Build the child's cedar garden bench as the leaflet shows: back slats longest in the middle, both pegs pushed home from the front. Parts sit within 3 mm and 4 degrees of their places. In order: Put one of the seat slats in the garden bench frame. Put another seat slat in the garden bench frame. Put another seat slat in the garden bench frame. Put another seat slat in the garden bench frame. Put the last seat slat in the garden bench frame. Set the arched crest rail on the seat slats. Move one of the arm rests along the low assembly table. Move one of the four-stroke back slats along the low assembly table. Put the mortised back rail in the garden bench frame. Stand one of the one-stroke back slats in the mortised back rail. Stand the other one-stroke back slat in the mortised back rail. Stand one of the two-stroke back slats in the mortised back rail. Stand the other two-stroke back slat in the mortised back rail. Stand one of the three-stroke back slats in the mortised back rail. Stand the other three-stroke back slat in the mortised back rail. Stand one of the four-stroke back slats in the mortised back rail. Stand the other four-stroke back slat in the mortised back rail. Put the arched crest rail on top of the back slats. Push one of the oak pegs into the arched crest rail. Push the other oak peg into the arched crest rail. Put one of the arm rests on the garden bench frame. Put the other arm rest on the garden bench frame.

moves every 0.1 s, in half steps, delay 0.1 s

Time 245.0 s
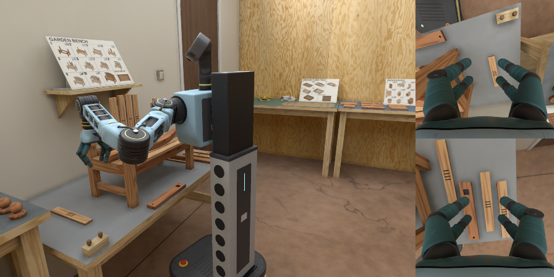C516 R475618705476596516555500584050t519467631i519533631m481533631r481467631e532598642 L385591491500600500432500427044t518530631i519470631m481470631r481530631e438562443

R601610552480484462500
R591606542485486468500
R576600534487488475500
R554588523492492482500
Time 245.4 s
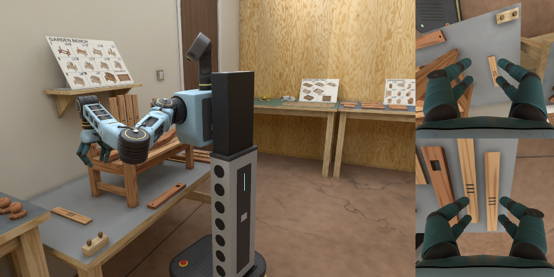C516 R490636713493600503547501588050t519467631i519533631m481533631r481467631e534593647 L385591491500600500432500427044t518530631i519470631m481470631r481530631e438562443

R534572514496496489500
R517548506
hold
hold
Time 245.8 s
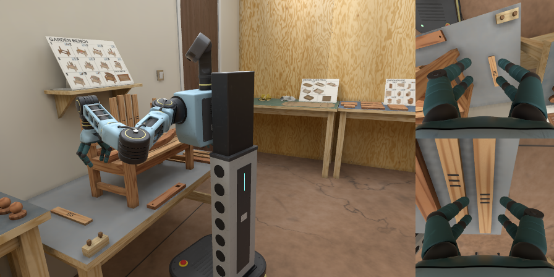C516 R496647715500600499545501589050t519467631i519533631m481533631r481467631e533592648 L385591491500600500432500427044t518530631i519470631m481470631r481530631e438562443

hold
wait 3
R500500498
R499500498
hold
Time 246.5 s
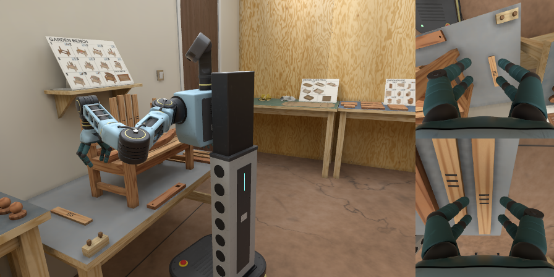C516 R496647715500600500545500589050t519467631i519533631m481533631r481467631e533592648 L385591491500600500432500427044t518530631i519470631m481470631r481530631e438562443

hold
hold
R500522498
R501546496
R501562494
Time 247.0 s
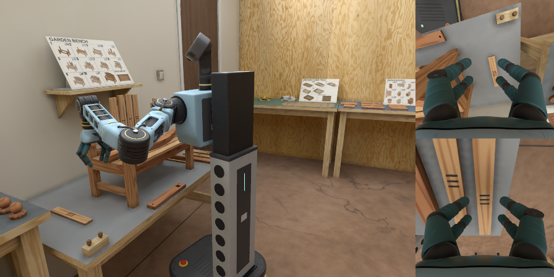C516 R496648715500600500545500589050t519467631i519533631m481533631r481467631e532592648 L385591491500600500432500427044t518530631i519470631m481470631r481530631e438562443

R501562494
R501554496
R500544498500500498500
R502530500
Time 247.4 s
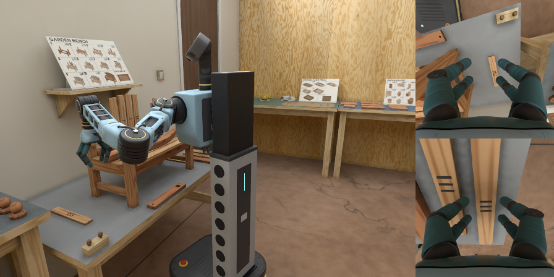C516 R496657714500600500545500589050t519467631i519533631m481533631r481467631e530593647 L385591491500600500432500427044t518530631i519470631m481470631r481530631e438562443

hold
hold
hold
R500500498
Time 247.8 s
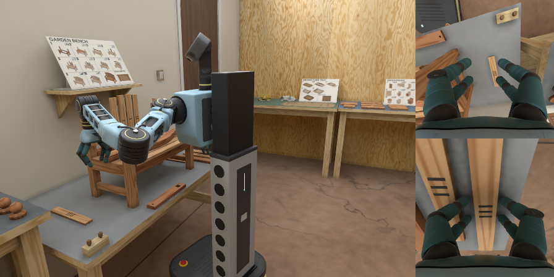C516 R496661715501600500545500589050t519467631i519533631m481533631r481467631e529593647 L385591491500600500432500427044t518530631i519470631m481470631r481530631e438562443

Ri500501500
Rt500505500i500494500m500494500r500506500
Rt500512500i500488500m500488500r500512500
Ri500488500m500488500
Rm500492500
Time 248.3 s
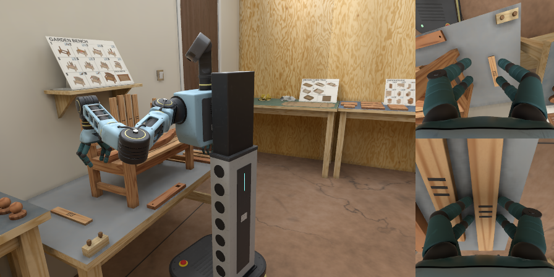C516 R496661715501600500545500589038t519474631i519528631m481527631r481473631e529593647 L385591491500600500432500427044t518530631i519470631m481470631r481530631e438562443

Rt500506498i500488497m500487496r500511497
Rt500514495i500476491m500475491r500523492
R502498499t500520492i500467485m500467485r500531486
R502476499i500469487
R502448500500500502500
R504416501501500504500r500530487
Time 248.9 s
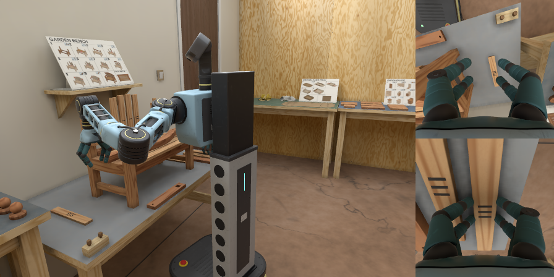C516 R496661714501600500545500589033t519476630i519526631m481525631r481475631e529593647 L385591491500600500432500427044t518530631i519470631m481470631r481530631e438562443

R505392503506502510500e544496504
R514368509514506520500
R521346515521510532500
R527330517529514542500
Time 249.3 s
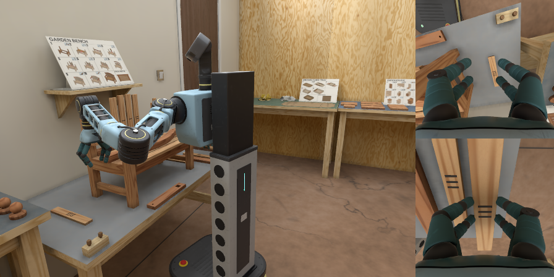C516 R496646715497600503546499589033t519476630i519526631m481525631r481475631e535593647 L385591491500600500432500427044t518530631i519470631m481470631r481530631e438562443

R530322513536518549500
R530318505541522553500
R529320499543524555500
R527326492541524553500
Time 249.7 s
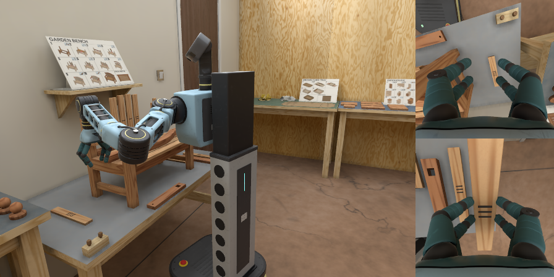C516 R499620718474594521554496584033t519476630i519526631m481525631r481475631e547595643 L385591491500600500432500427044t518530631i519470631m481470631r481530631e438562443

R523338489540522548500
R521360488536520541500
R517384488529516535500
R512422493519512523500
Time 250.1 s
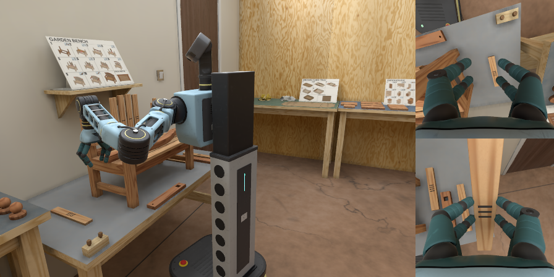C516 R502595717456578545565494576033t519476630i519526631m481525631r481475631e551599638 L385591491500600500432500427044t518530631i519470631m481470631r481530631e438562443

R507456496
hold
hold
hold
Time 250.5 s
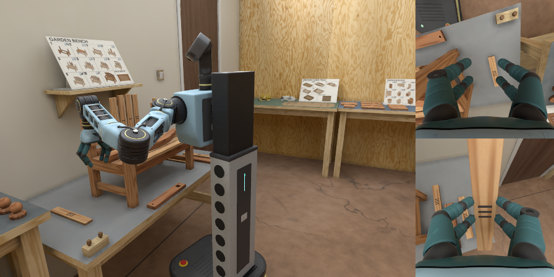C516 R503585716451569553569494572033t519476630i519526631m481525631r481475631e550600636 L385591491500600500432500427044t518530631i519470631m481470631r481530631e438562443

hold
B500500501
B497500508
B492499522
B485498538
